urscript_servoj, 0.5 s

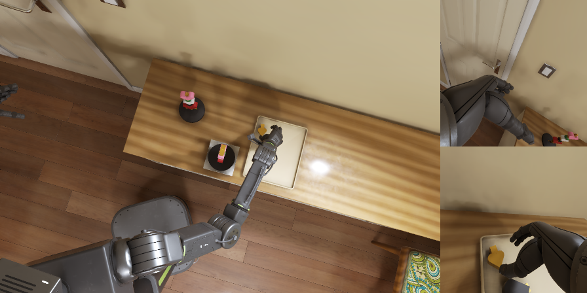R joints -12 37 40 72 32 -47 37, 348 -687 62, 32 11 -94, 33 -95 0, 47, tips 13 10 104, 20 69 105, 5 69 105, -8 34 56, -17 33 50. L joints 77 41 -54 106 72 -64 96, 564 38 490, 2 -85 -53, -97 -15 20, 81, tips 13 10 103, 18 -89 104, 3 -89 105, -11 -90 102, -24 -88 86. Torso joints 811. Base. Camera 192 -432 1357, 12 -4 -99, -27 -96 1
servoj([-0.2117, 0.6477, 0.6933, 1.2591, 0.5571, -0.8191, 0.6509]) # right
rq_move(108) # right
set_thumb([0.013, 0.010, 0.104]) # right
set_index([0.020, 0.069, 0.105]) # right
set_middle([0.005, 0.069, 0.105]) # right
set_ring([-0.008, 0.034, 0.056]) # right
set_little([-0.017, 0.033, 0.050]) # right
servoj([1.3512, 0.7097, -0.9452, 1.8547, 1.2531, -1.1188, 1.6774]) # left
rq_move(0) # left
set_thumb([0.013, 0.010, 0.103]) # left
set_index([0.018, -0.089, 0.104]) # left
set_middle([0.003, -0.089, 0.105]) # left
set_ring([-0.011, -0.090, 0.102]) # left
set_little([-0.024, -0.088, 0.086]) # left
set_torso([0.811])
set_base([0.000, 0.000, 0.0000])

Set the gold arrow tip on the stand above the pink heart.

servoj([-0.2121, 0.6441, 0.6927, 1.2663, 0.5516, -0.8224, 0.6561]) # right
rq_move(107) # right
set_thumb([0.013, 0.009, 0.105]) # right
set_ring([-0.008, 0.033, 0.055]) # right
set_base([0.000, 0.000, 0.0002])
